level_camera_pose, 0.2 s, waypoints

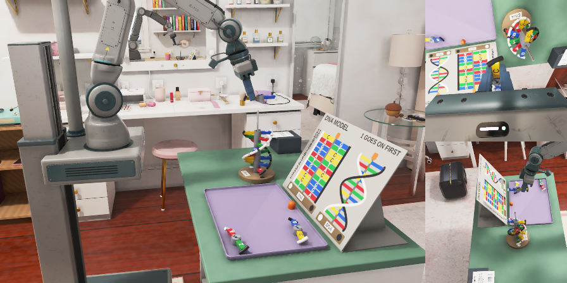R 125 235 1236, 31 95 3, -10 0 99, 13. Base. Camera 1319, -1 30 95, 100 2 0
R531559559531595503490500599013 B500500500

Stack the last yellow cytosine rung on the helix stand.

R533555571529595512465499594000
